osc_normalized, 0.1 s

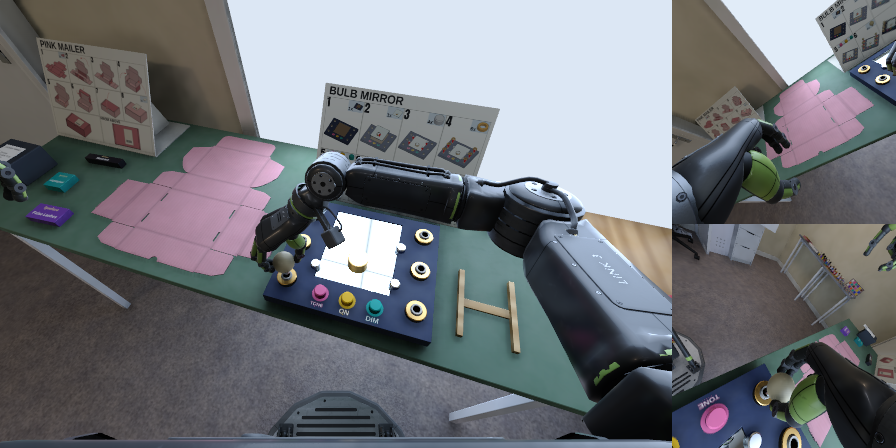R 398 110 106, 0 -1 -100, -25 97 0, 38, tips 14 21 124, 24 73 126, 7 74 125, -10 43 56, -22 41 51. L 361 484 310, 1 -1 -100, -98 19 -1, 45, tips 15 -16 125, 24 -77 125, 6 -77 125, -10 -40 66, -22 -39 59. Base. Head 0 52. Camera 97 3 610, 62 0 -79, 0 -100 0

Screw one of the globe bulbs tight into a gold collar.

[-0.004, 0.003, -0.024, 0.000, 0.000, 0.000, 0.52, 0.000, 0.000, 0.000, 0.000, 0.000, 0.000, 0.000, 0.000, 0.000, 0.000, 0.000, 0.000, 0.000, 0.000, 0.000, 0.000, 0.000, 0.000, 0.000, 0.000, 0.000, 0.06, 0.000, 0.000, 0.000, 0.000, 0.000, 0.000, 0.000, 0.000, 0.000, 0.000, 0.000, 0.000, 0.000, 0.000, 0.000, 0.000, 0.000, 0.000, 0.000, 0.000]
